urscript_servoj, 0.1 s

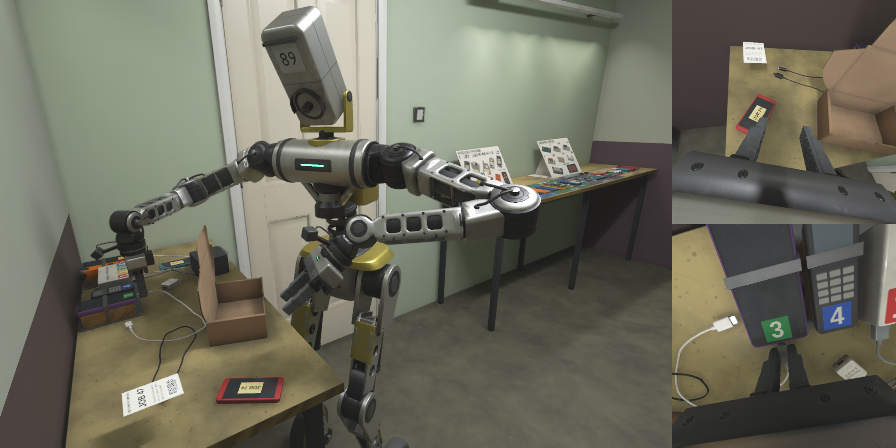R joints 29 65 -36 95 -111 89 45, 399 -409 54, -3 0 -100, -43 -90 1, 12. L joints 60 70 -85 139 -145 40 41, 382 120 155, 54 -54 -64, -71 -71 0, 46. Torso joints 439. Base. Camera 892 574 523, -80 -52 -29, -53 84 -3
servoj([0.4997, 1.1372, -0.6255, 1.6666, -1.9444, 1.5552, 0.7859]) # right
rq_move(228) # right
servoj([1.0476, 1.2144, -1.4808, 2.4212, -2.5258, 0.6924, 0.7207]) # left
rq_move(148) # left
set_torso([0.439])
set_base([0.000, 0.000, 0.0000])

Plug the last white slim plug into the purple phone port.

servoj([0.5131, 1.1233, -0.6236, 1.6346, -1.9742, 1.5259, 0.7719]) # right
rq_move(255) # right
servoj([1.0509, 1.2059, -1.4813, 2.4132, -2.5186, 0.6956, 0.7174]) # left
